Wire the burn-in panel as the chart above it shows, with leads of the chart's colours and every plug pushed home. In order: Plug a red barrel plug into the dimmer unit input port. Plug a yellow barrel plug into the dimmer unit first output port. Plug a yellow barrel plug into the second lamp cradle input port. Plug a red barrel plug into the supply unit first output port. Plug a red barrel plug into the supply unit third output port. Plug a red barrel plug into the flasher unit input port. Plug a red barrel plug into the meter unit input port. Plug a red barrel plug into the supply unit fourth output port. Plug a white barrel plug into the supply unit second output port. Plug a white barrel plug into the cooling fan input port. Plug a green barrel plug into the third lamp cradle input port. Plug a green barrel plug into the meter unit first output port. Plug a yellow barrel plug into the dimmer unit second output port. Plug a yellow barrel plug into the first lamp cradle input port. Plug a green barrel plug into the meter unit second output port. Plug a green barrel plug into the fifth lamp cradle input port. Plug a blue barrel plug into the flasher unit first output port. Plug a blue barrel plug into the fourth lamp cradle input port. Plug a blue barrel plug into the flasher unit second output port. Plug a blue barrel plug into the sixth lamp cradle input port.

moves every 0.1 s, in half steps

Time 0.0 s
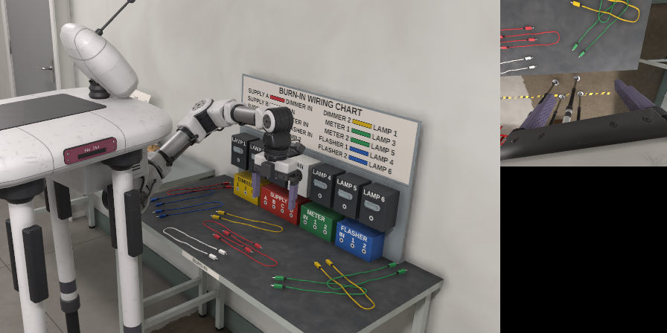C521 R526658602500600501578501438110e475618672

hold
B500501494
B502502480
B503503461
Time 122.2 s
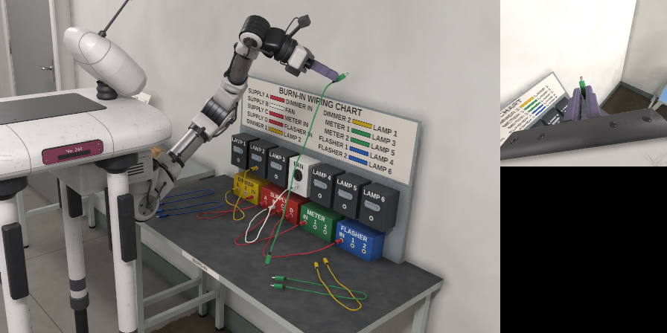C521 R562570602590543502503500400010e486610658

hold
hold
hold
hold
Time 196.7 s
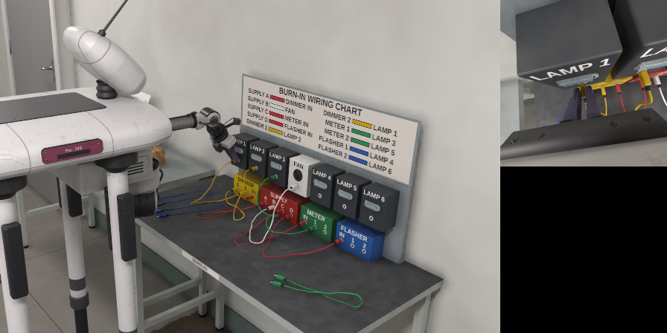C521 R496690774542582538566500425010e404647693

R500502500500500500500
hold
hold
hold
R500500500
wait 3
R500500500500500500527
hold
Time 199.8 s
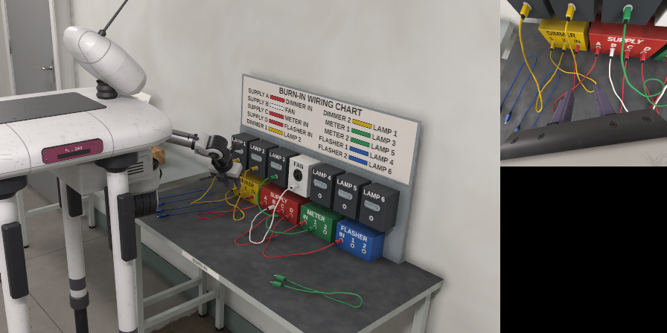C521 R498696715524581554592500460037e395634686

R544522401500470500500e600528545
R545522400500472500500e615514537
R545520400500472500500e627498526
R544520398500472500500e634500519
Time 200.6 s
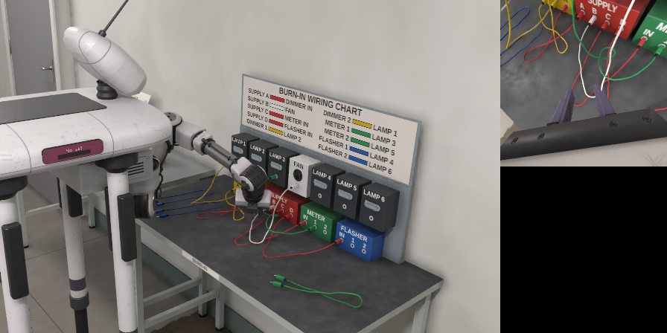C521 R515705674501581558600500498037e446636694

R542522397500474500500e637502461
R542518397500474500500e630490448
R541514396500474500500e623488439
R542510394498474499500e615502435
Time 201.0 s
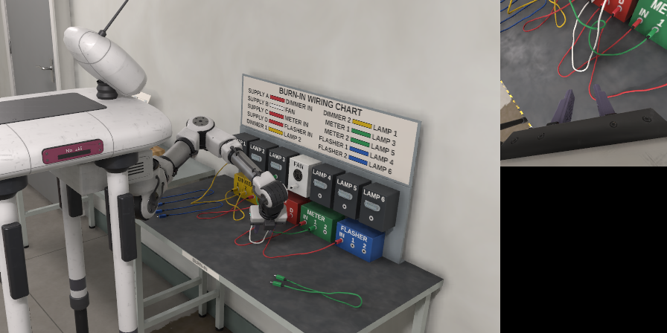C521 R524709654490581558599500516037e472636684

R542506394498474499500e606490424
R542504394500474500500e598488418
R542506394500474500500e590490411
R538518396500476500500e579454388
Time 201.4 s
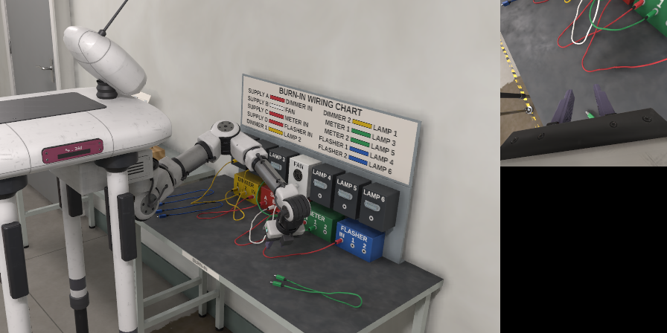C521 R533710633480581555594500534037e493634668

R532532412498478499500e561408360
R527538431500482497500e542404357
R519540459498488499500e527442394
R510536479498494499500e516476438
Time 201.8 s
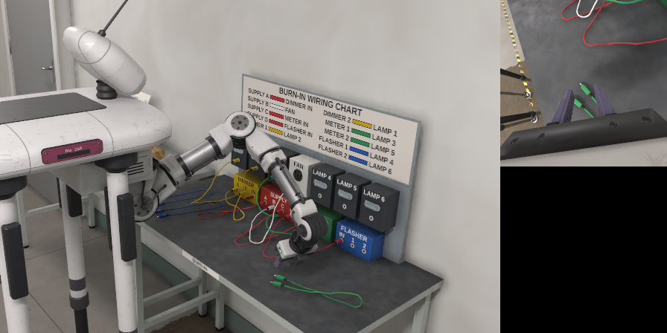C521 R538717618473581552589500546037e503620642

R504522493e506492474
R500508497498500499500
hold
hold
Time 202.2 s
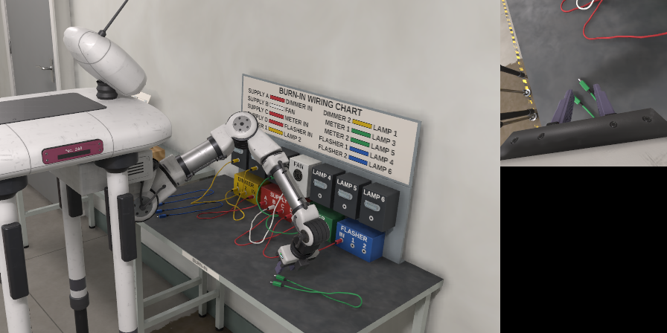C521 R539720617473581551588500547037e504619639

R500502503
R497518513
R495532525500502500500
R495532522
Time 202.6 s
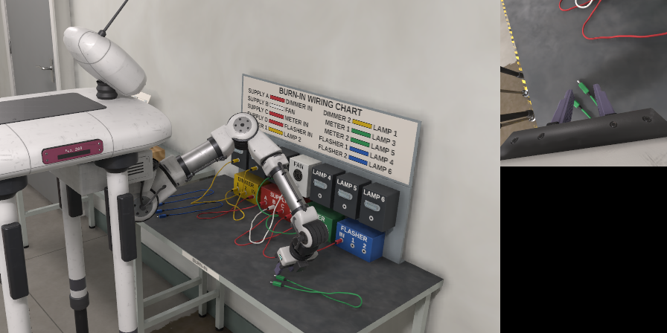C521 R538723620473581552588500547037e504620640

R498520512
R500516503e505504497
R499516502e505502491
R500514500e506502490
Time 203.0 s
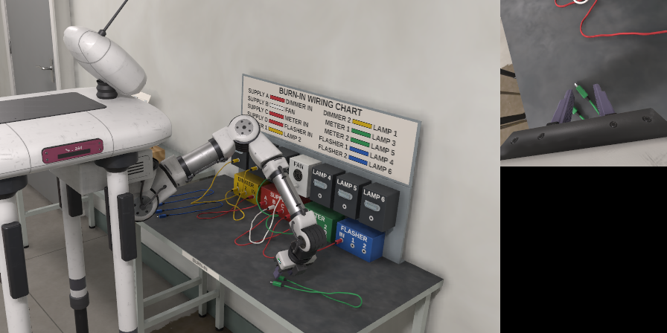C521 R538727621473581552589500546037e505622640

R500512500e504502493
R500506500
hold
hold
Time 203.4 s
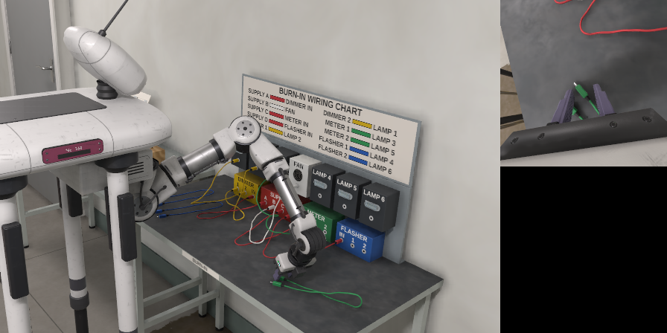C521 R538729621473581552589500546037e506622639

hold
R500500500500500500463
hold
hold
hold
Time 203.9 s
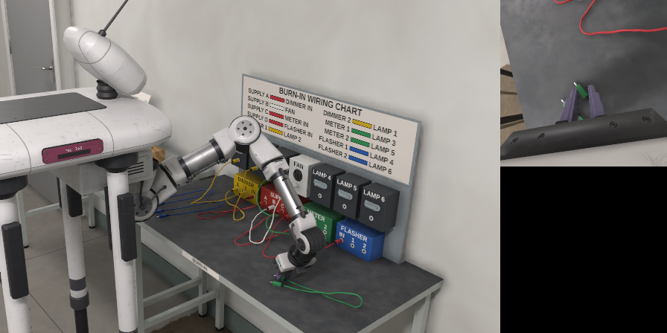C521 R538729621473581552589500546012e506622640

hold
hold
R500488500
R500464503500502500500e487492518
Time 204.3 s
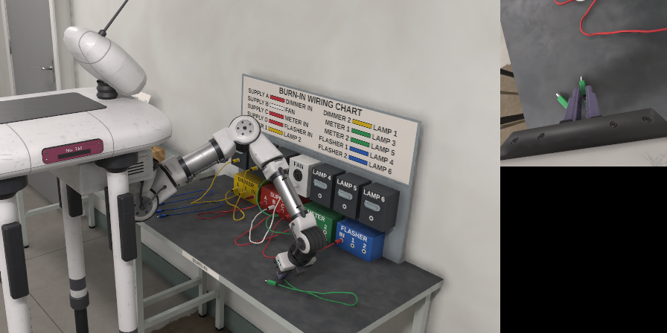C521 R538727621473581552589500546010e505621640

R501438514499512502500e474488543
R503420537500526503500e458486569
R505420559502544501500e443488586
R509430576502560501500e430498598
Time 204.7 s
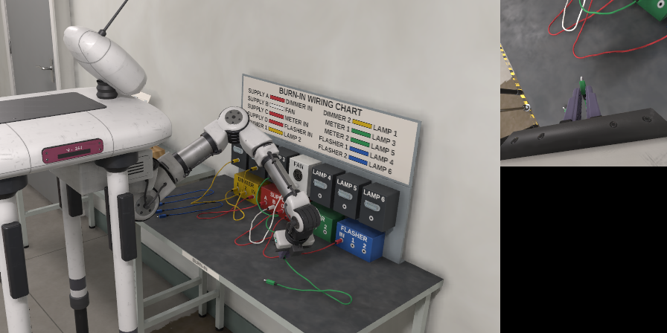C521 R538712629485582556597500526010e498619652

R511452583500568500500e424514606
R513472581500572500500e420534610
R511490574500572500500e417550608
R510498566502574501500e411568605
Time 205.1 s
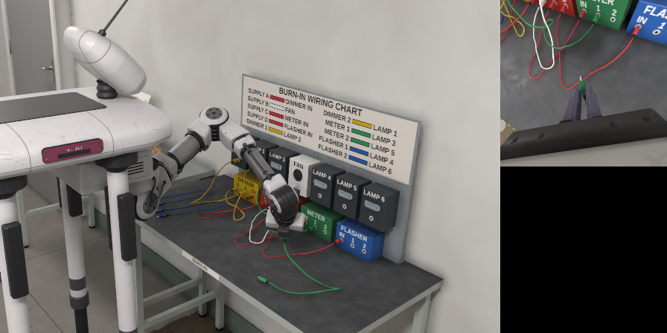C521 R541707645513582556597500476011e481624673

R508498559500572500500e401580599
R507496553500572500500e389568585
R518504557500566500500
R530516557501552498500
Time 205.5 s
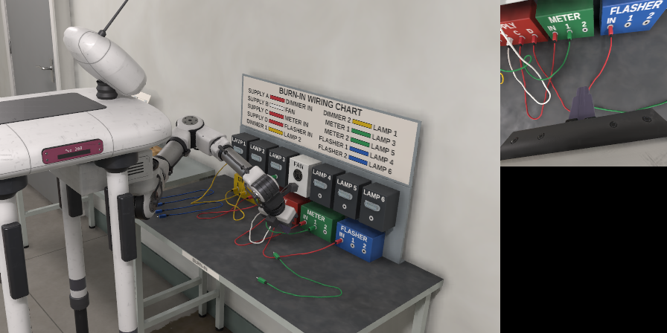C521 R543707656538582544575500434000e461637690

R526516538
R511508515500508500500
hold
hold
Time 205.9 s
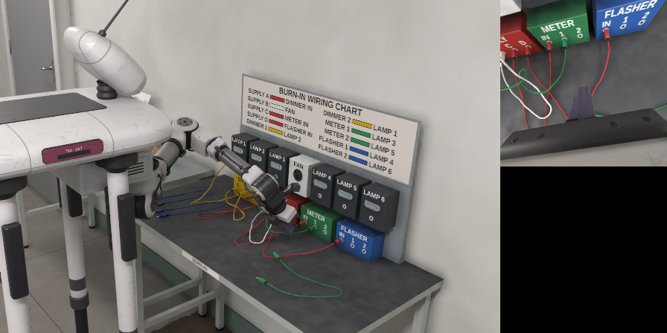C521 R546708659541581541571500429000e456639692

hold
R486488491500490500524
R476478482500478500500
R474476484500462500500
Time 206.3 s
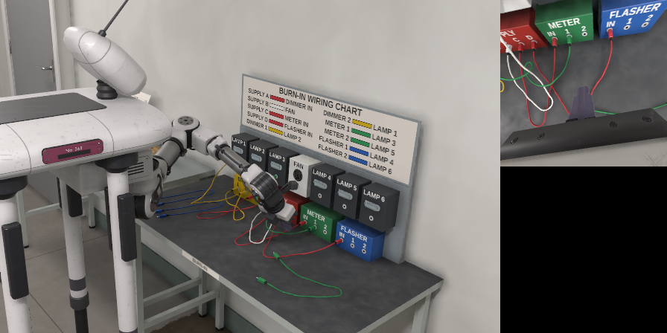C521 R543706657537581545577500436002e457638692

R482486490500446500500e555492478
R484496494500434500500e569496472
R484504491500430500500e572502467
R483512486500428500500
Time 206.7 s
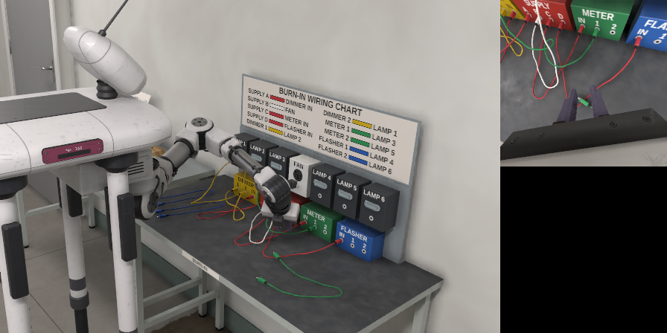C521 R539705656514582556597500476024e469637687

R483518480502428501500e571506463
R484524473502428501500e567496457
R485526469503428500500e561488455
R487536468501434498500e552498460
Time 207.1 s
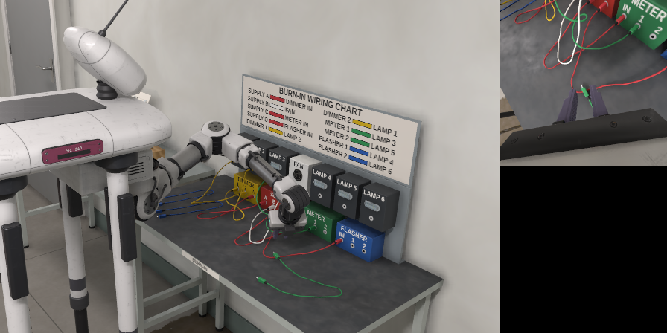C521 R536710650485581556597500526024e482638679

R492542475500444500500e542498465
R501546490500462500500e530498473
R507540504500478500500e517500486
R506526508
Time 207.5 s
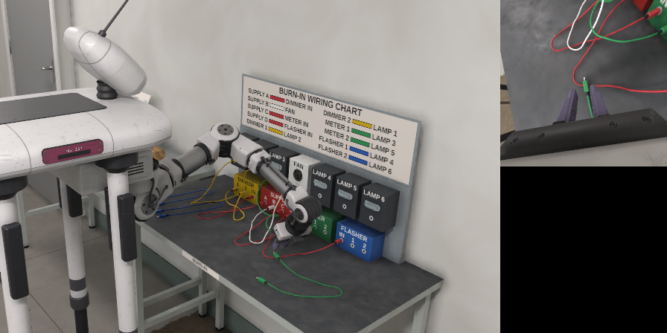C521 R536719649472581551587500549024e489637673

R502512504498498499500
hold
hold
hold
R498516509500504500500
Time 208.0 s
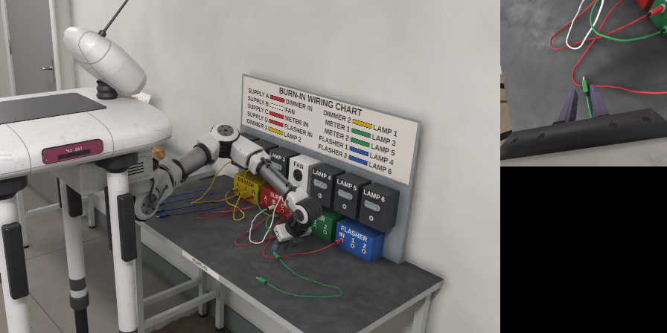C521 R536719649472581551587500549024e489638673

R493530518500506500500
R493536518
R495530509
R497522503
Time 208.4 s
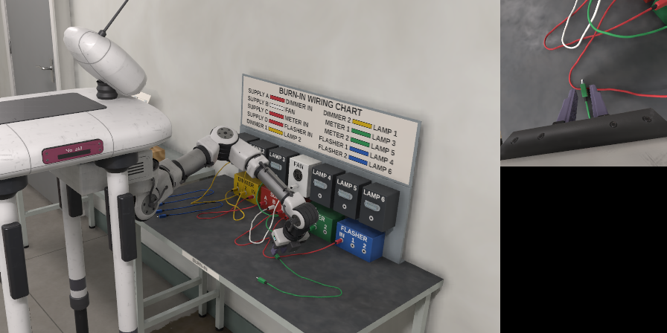C521 R535725652473581552589500546024e489641675

R499516502
hold
hold
hold
R500500500500500500476
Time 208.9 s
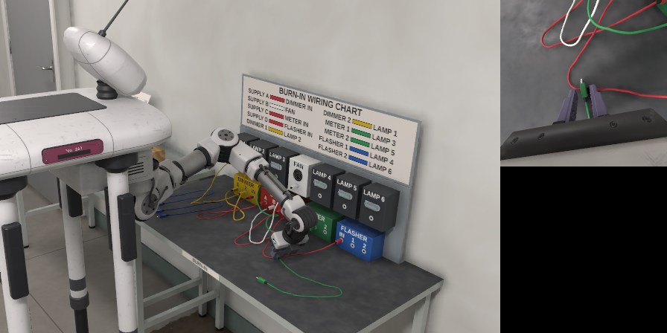C521 R535727652473581552589500546024e489643675

hold
hold
hold
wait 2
R500496500
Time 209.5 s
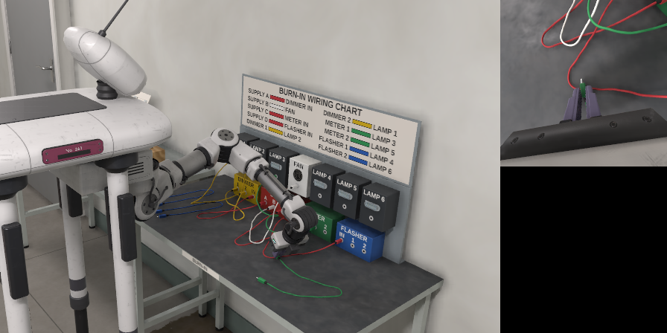C521 R535727652473581552589500546010e489643675

R495478496
R491454492500504500500e488466498
R488426495500516500500e476444501
R492412504499530502500e462434505
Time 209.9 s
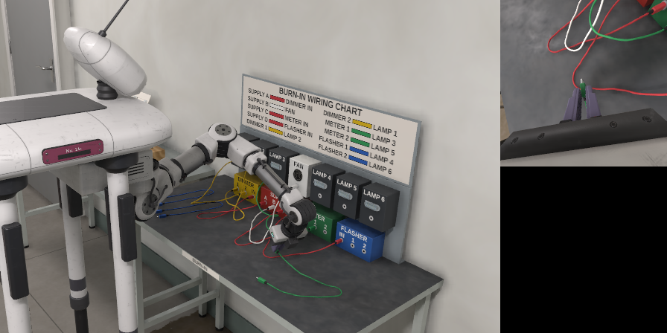C521 R534719651476582553591500542010e486636675

R503424518500550503500
R514448527502564501500
R521466528500570500500e442492535
R522476524500572500500e437508544
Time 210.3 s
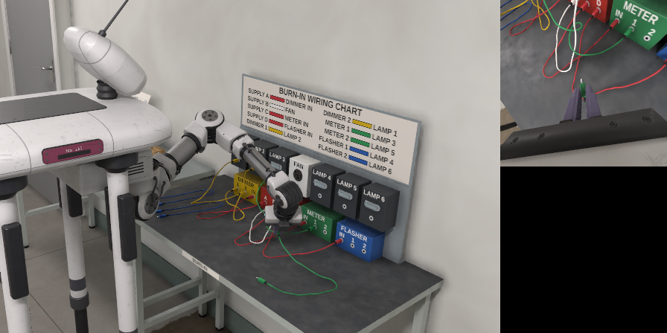C521 R536707655498581558600500503010e476628679

R521484518499572502500e435530550
R519488511500574500500e434530544
R519496506500574500500e429544547
R521504502500572500500e431540541
